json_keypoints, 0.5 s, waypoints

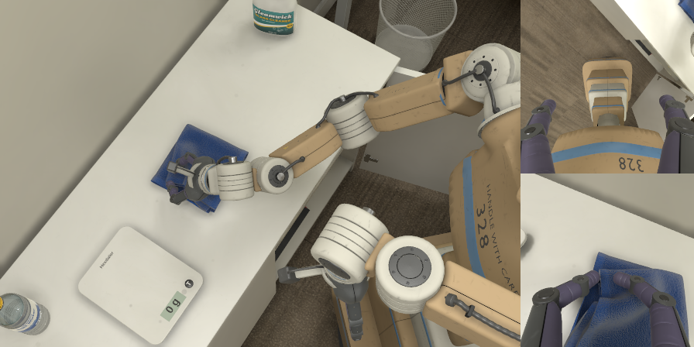R 615 -362 781, 55 -43 -72, -47 -87 16, 16, tips 0 -17 144, 0 15 144. L 361 -8 1111, -7 0 -100, 0 -100 0, 126, tips 0 75 146, 0 -74 147. Camera 490 146 1996, -5 -37 -93, -98 20 -3
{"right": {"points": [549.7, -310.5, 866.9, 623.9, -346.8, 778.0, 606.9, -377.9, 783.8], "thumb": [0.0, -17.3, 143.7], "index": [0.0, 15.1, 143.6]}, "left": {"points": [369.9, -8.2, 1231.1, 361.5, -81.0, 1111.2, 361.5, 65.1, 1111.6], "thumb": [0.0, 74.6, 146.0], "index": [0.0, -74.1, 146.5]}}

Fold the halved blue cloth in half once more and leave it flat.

{"right": {"points": [551.9, -322.0, 845.4, 628.7, -347.8, 753.7, 607.8, -390.1, 760.4], "thumb": [0.0, -22.4, 145.5], "index": [0.0, 21.8, 146.4]}, "left": {"points": [369.1, -7.8, 1231.2, 361.3, -81.2, 1111.7, 361.3, 64.9, 1111.3]}}
